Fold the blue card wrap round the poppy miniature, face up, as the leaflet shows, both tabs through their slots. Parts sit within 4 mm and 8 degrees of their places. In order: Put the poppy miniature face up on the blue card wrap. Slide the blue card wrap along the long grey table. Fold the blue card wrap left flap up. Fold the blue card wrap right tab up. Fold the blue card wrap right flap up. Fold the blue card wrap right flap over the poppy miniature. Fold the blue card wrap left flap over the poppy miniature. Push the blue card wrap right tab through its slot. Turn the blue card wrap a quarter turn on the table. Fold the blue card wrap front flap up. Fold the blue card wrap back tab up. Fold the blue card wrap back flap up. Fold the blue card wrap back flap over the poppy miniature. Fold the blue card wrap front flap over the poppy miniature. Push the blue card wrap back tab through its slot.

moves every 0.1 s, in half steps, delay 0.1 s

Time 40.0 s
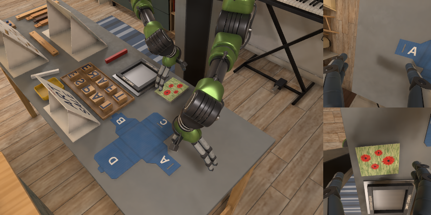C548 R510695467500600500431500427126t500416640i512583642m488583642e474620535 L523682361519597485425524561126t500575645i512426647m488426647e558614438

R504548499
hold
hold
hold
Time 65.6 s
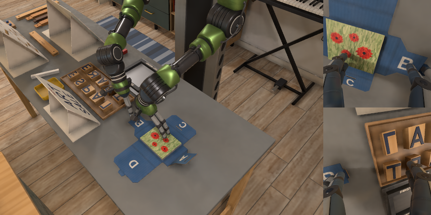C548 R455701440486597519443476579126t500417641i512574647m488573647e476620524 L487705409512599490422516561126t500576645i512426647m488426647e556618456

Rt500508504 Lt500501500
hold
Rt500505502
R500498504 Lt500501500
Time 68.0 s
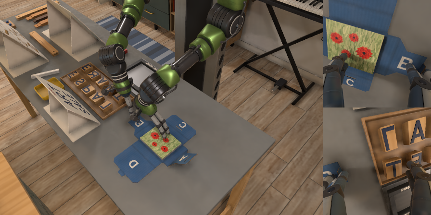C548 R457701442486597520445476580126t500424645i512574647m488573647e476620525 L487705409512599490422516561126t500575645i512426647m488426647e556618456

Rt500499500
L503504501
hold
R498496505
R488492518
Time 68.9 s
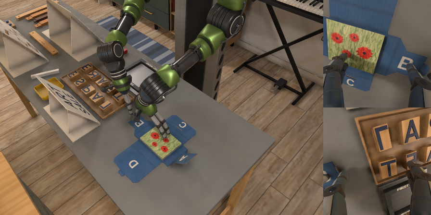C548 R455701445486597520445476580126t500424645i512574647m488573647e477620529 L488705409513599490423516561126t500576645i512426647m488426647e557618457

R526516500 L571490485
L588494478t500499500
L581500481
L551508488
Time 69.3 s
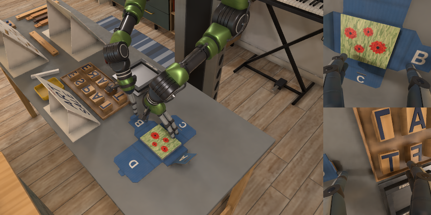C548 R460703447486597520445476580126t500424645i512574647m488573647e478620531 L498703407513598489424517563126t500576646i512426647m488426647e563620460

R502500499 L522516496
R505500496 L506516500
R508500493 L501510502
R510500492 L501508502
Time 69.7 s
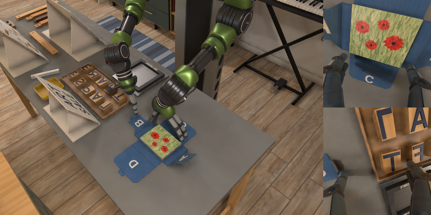C548 R460704447486597520445476580126t500425645i512574647m488573647e478620530 L504704405513598489424517563126t500575645i512426647m488426647e565620462

R508500493
R505500496 L501506502499500498500
hold
Rt500499500
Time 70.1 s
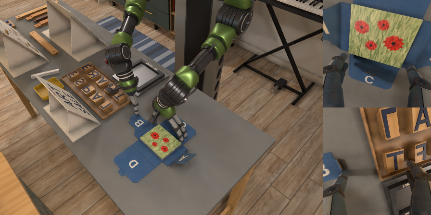C548 R461704446486597520445476580126t500426646i512574647m488573647e477620529 L504705405512599490424516563126t500575645i512426647m488426647e565620461

hold
Rt500498500
R502500499t500498499
Rt500497499
R504500499
R504496499t500496498 Lt500501500
R504492499
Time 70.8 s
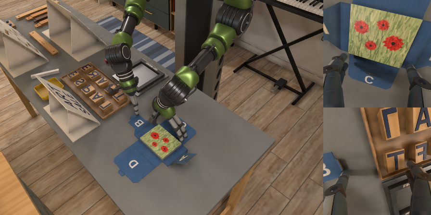C548 R462703445486597519445476580126t500427647i512574647m488573647e477620529 L504705405512599490424516563126t500575646i512426647m488426647e565620461

R504486499t500495497
R504482499t500494497
R503476497
R505472496t500493497 Lt500501499
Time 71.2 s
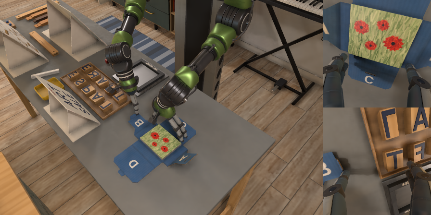C548 R462702445486597520446476580126t500427646i512574647m488573647e477620530 L504705405512599490424516563126t500575646i512426647m488426647e565620461

R508468493t500493497
R511466489t500493497
R514466486t500492497
R517464483
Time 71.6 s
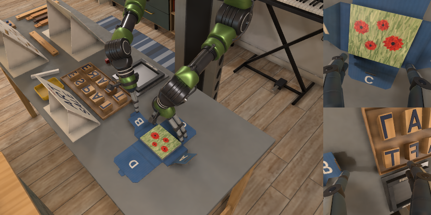C548 R462697444486597520446476580126t500427646i512574647m488573647e477620530 L504705405512599490424516563126t500575645i512426647m488426647e565620461

R519466482
R522470479t500491495
R523476476t500491495 Lt500502499
R522482479
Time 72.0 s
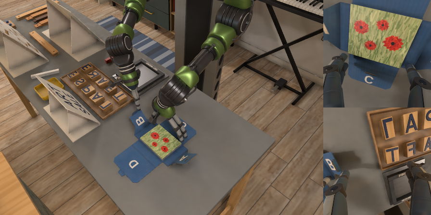C548 R465691442486597519446476580126t500427647i512574647m488573647e477620529 L504705405512599490424516563126t500574645i512426647m488426647e565620461

R514490486t500490496
hold
Lt500502500
Rt500496498
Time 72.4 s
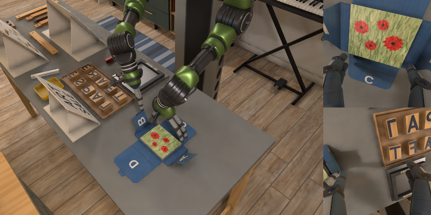C548 R468688439487597519445477580126t500421644i512574647m488573647e477620527 L504705405512599490424516563126t500575645i512426647m488426647e565620461

Rt500499499
R500506500t500501500
Rt500502500
Rt500503501
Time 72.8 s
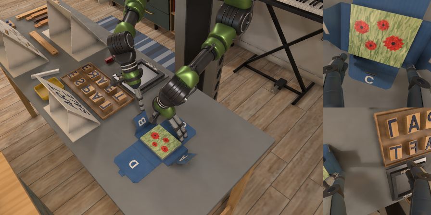C548 R468688439487598518445478580126t500419643i512574647m488573647e477620527 L504705405512599490424516563126t500575646i512426647m488426647e565620461

hold
Rt500501500
hold
Rt500499500
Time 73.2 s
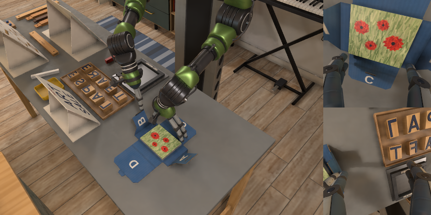C548 R468688439487597518445478580126t500425645i512574647m488573647e477620527 L504705405512599490424516563126t500575646i512426647m488426647e565620461

hold
L501506504t500501499
hold
R496504506
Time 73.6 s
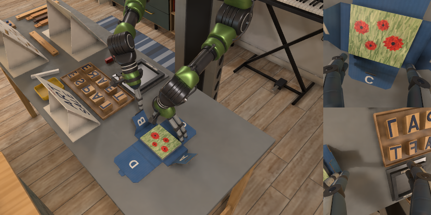C548 R468688439487597519445477580126t500427646i512574647m488573647e477620527 L504705405512599490424516563126t500575646i512426647m488426647e565620461

R479510528t500496498
R460524546
R457554549t500498499
R468574539t500501501
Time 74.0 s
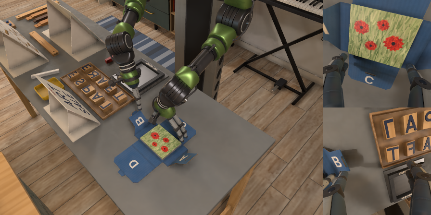C548 R465690442487597519445476580126t500424645i512574647m488573647e477620530 L504705405512599490424516563126t500576645i512426647m488426647e565620462

R489568515
R511544489
R535516463
R551500445500500500500
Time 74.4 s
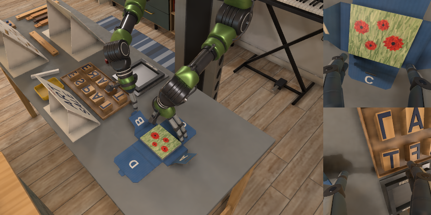C548 R461701446487597520445476580126t500424645i512574647m488573647e477620530 L504705405512599490424516563126t500575645i512426647m488426647e565620462

R556486441
R553478444
R538480461
R525486475
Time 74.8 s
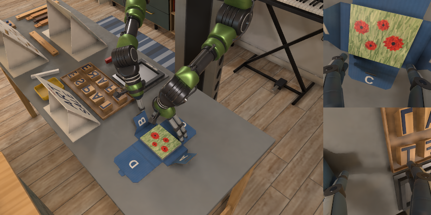C548 R470700436486597520445476580126t500425646i512574647m488573647e476620522 L504705405512599490424516563126t500576645i512426647m488426647e565620462

R516492485t500500499
R512496487 Lt500500501
hold
R500500500
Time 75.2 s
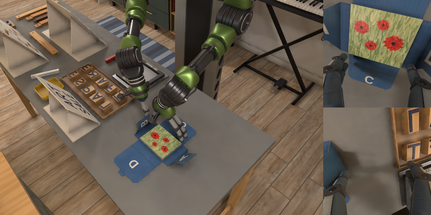C548 R474698432486597520445476580126t500427646i512574647m488573647e476620519 L504705405512599490424516563126t500576645i512426647m488426647e565620462

R481502523t500497499
R460504546t500496499 Lt500500499
R445506563
R444506565t500499500 L501502504
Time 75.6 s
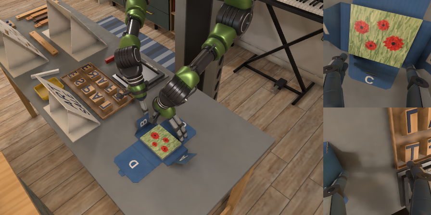C548 R471699435486597520445476580126t500425645i512574647m488573647e476620521 L504705405512599490424515563126t500576646i512426647m488426647e565620462

R462506545t500501500 L501492504t500499500
R482502524 L506478498
L515456488
L529442469
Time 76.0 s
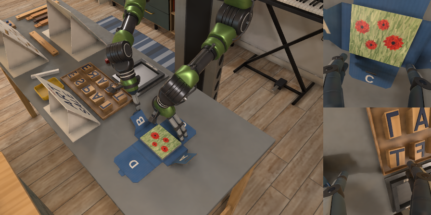C548 R464700443487597520445476580126t500424645i512574647m488573647e477620528 L504704405513599489424517563126t500575645i512426647m488426647e565620462

L551448445
L569466423
L571482407
L559496404
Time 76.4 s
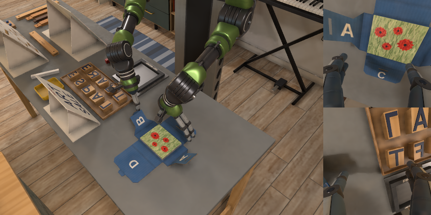C548 R464699443487597520445476580126t500425645i512574647m488573647e477620529 L512695397513599489424517563126t500575645i512426647m488426647e566620462

L528516420
L506532444
L493538473
R501500502 L494534491
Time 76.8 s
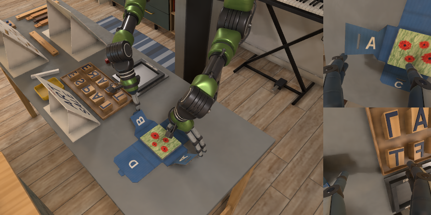C548 R464699443487597520445476580126t500425645i512574647m488573647e477620529 L518697382513599489424517563126t500575645i512426647m488426647e563618452

L498524501
L501516502
L501510502
hold
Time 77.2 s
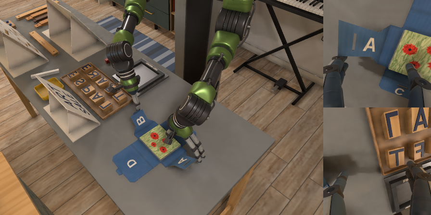C548 R464700443486597520445476580126t500425645i512574647m488573647e477620529 L518702381513599489424517563126t500575645i512426647m488426647e561618449

hold
hold
Lt500500501
hold
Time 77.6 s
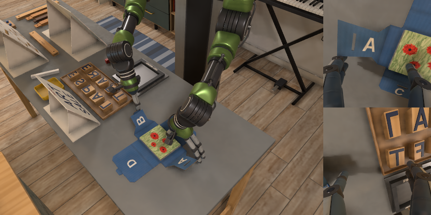C548 R464700443486597520445476580126t500425645i512574647m488573647e477620528 L518702381512599490424515563126t500575645i512426646m488426647e561618449

R507502497500502500500
R528506483500508500500
R543512468500510500500
R550512457
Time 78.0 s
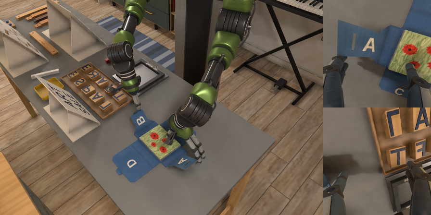C548 R465700442487597520447476581126t500425645i512574647m488573647e477620527 L518702381511599490424515563126t500575646i512426646m488426647e561618449

R542512455t500500501
R532512466
R521512477 Lt500500499
R512506487
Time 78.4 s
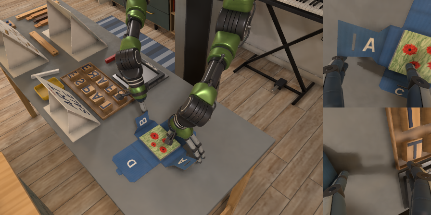C548 R473703435487597521449475583126t500424646i512574647m488573647e476620520 L518702381511599490424515563126t500575646i512426646m488426647e561618449

R508502493
R505494496 Lt500499500i500501500
R503490497t500497498
R503486497t500496497
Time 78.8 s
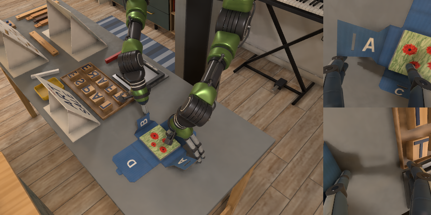C548 R474703433487597521449476583126t500428647i512574647m488573647e476620519 L518702381512599490424515563126t500575645i512426646m488426647e561618449

R505484496t500495497
R505484496t500494497
R507484495
R508484493t500493497 Li500500501
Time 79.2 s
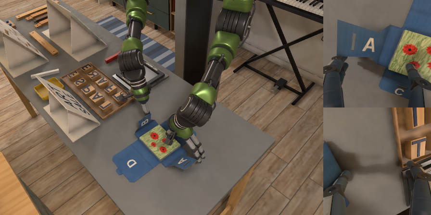C548 R475701432487597521449475583126t500428646i512574647m488573647e476620519 L518702381512599490424515563126t500575645i512426646m488426647e561618449

R509484490 Lt500500501
R511484489t500492497
R510488487
R510490487t500492497 Li500502500
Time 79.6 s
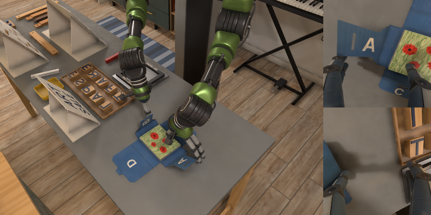C548 R476698431487597521450476583126t500427646i512574647m488573647e476620518 L518702381512599490424515563126t500575646i512425647m488426647e561618449

R509494490
R506496493
R503498497 Lt500499500
R502498499t500498499
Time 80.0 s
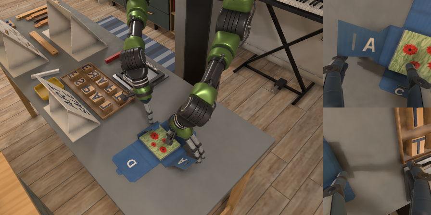C548 R478697429487597521449476583126t500422644i512574647m488573647e476620516 L518702381511599490424515563126t500576646i512427647m488426647e561618449

Rt500499499
Rt500500499 Li500499500
Rt500501500
hold
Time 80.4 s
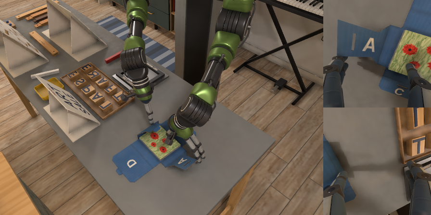C548 R478697429487597521449476583126t500422644i512574647m488573647e476620516 L518702381511599490424515563126t500575645i512427647m488426647e561618449

hold
Rt500500501 Lt500499501
hold
hold
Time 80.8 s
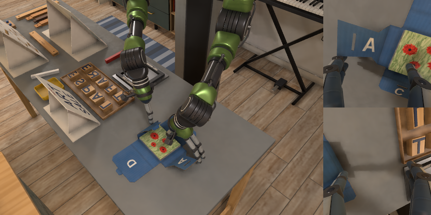C548 R478697429487597521449476583126t500424645i512574647m488573647e476620516 L518702381511599490424515563126t500575645i512426647m488426647e561618449

R490498513 Li500501500
R474494532t500500499
R466478544
R467460541
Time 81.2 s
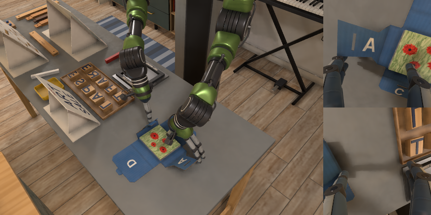C548 R476697431487597521449476583126t500424646i512574647m488573647e476620518 L518702381511599490424515563126t500575646i512426647m488426647e561618449

R479436528 Lt500498500
R489418515
R506412489498500501500t500500501 L499500498496504495500
R528422461497500497500 L496488491496508495500
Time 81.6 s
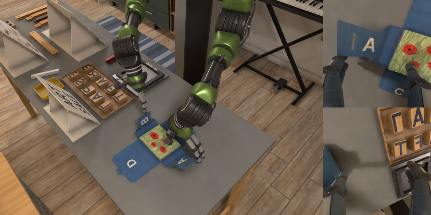C548 R472687436488597520449476583126t500424645i512574647m488573647e476620525 L517702381511599490424515563126t500575645i512426646m488426647e561618449

R547456434494500496500 L504464483494510491500
R558496419491500495500t500501500 L519438477491506488500
R553544432491500495500 L539422463489502489500t500501500
R535586458 L559422442493500492500
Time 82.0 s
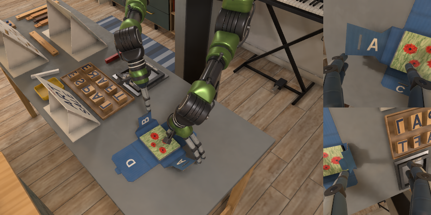C548 R478678426489598517449480584126t500425646i512574647m488573647e476620518 L518697378514598487427519566126t500574646i512426647m488426647e561618449

R517604483 L572430422
R507602495 L579440411
R502580499 L584458402
R500556500 L587476399
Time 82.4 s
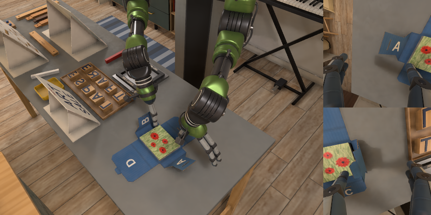C548 R483694421491598515449482584126t500425645i512574647m488573647e477619512 L530685366517597484428524565126t500575645i512426647m488426647e562617444

R499536503 L576512410
R500524504 L561550431
R500514504500500500500 L538580459
L519594482
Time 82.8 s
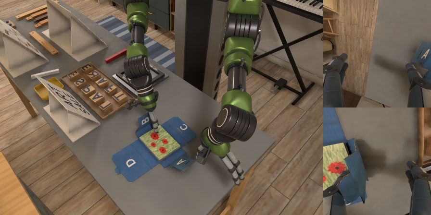C548 R483702420491599514448483584126t500425645i512574647m488573647e477619510 L543686349517597484428523565126t500575645i512426647m488426647e563612430

L505576496
Rt500499500 L501544502
R500508504
hold
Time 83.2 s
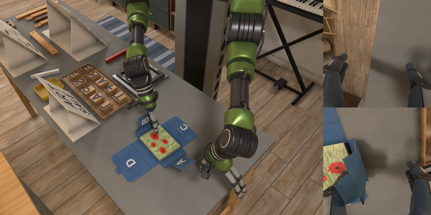C548 R483702420492599513448485584126t500425645i512574647m488573647e477619510 L545699347518597484428524565126t500575645i512426647m488426647e563608423

hold
L496500501
L479508506500504500500
L457514517500508500500
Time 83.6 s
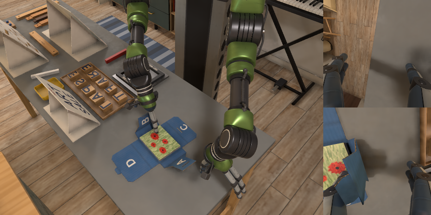C548 R483702420492599513448485584126t500425646i512574647m488573647e477619511 L545699347518597484428524565126t500575645i512426647m488426647e563608423

L441514541
L437508564
L440504576
L448502570
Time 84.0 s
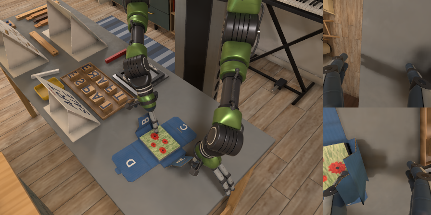C548 R483702420492599513448485584126t500425646i512574647m488573647e477619511 L537702353517597483430524568126t500575645i512426647m488426647e560610427

L462506552
L477510533
L486510519
L490504513
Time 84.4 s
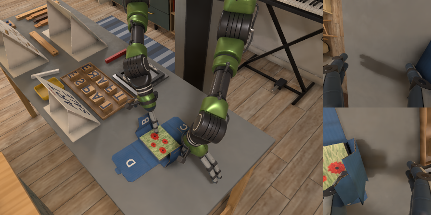C548 R483702420492599513448485584126t500425645i512574647m488573647e477619510 L529703362518597483431524568126t500575645i512426647m488426647e559614436

L495496509
L497490508
Rt500499499 L498488505t500504498
L498486505
